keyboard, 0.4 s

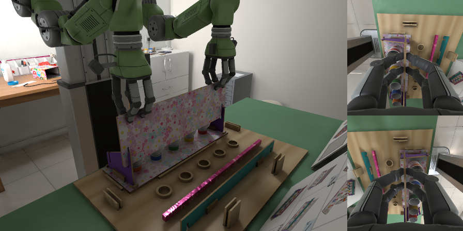R -94 214 501, 1 100 -1, -72 1 70, 0, tips 19 -7 147, 18 7 147, -18 7 146, -18 -7 146. L 144 214 743, 0 100 -1, 71 -1 -70, 0, tips 18 7 146, 18 -8 146, -18 -8 146, -18 7 146. Base. Camera 1257, 0 40 92, 100 1 0

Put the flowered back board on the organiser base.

R> d3 f2 s4 L> d3 f2 s4
